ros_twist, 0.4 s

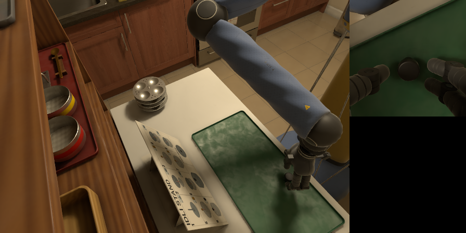R 541 -7 56, 0 0 -100, 67 74 0, 51, tips 0 -37 177, 15 37 178, -15 36 178. Camera 1028 28 912, -33 -52 -79, -76 64 -11

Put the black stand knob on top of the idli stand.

twist: {linear: {x: 0.001, y: 0.001, z: -0.036}, angular: {x: 0.00, y: 0.00, z: 0.00}}
gripper: {position: 0.037}
thumb: {thumb_x: 0.000, thumb_y: 0.015, thumb_z: 0.000}
index: {index_x: 0.000, index_y: -0.014, index_z: 0.000}
middle: {middle_x: 0.000, middle_y: -0.014, middle_z: 0.000}
